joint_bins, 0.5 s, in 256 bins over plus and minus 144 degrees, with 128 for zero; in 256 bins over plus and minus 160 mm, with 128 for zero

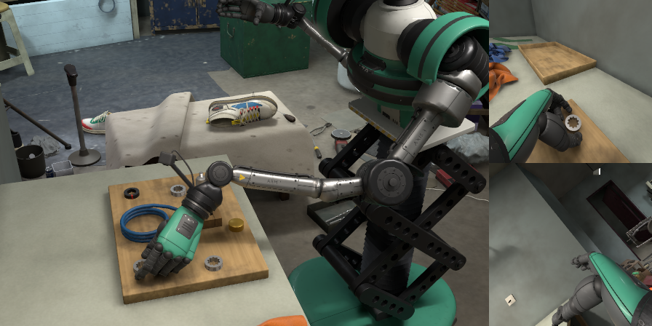R joints -25 -2 78 138 122 -55 13, 267 -433 1093, 77 63 0, 59 -72 35, 96, tips 15 -12 123, 21 106 124, 4 106 125, -13 107 122, -28 104 102. L joints 52 16 -32 68 -5 -63 104, 745 207 840, 56 -30 -77, -47 -88 0, 28, tips 15 -17 125, 15 -77 125, 6 -43 74, -10 -41 66, -21 -40 59. Torso joints 223. Base. Camera 920 1068 1583, -35 -78 -52, -91 41 0

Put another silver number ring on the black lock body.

128 128 128 128 128 128 128 255 128 128 128 128 128 128 128 128 128 128 128 128 128 128 128 128 128 128 128 128 128 128 61 127 124 128 128 132 128 128 128 128 128 128 128 128 128 128 128 128 128 128
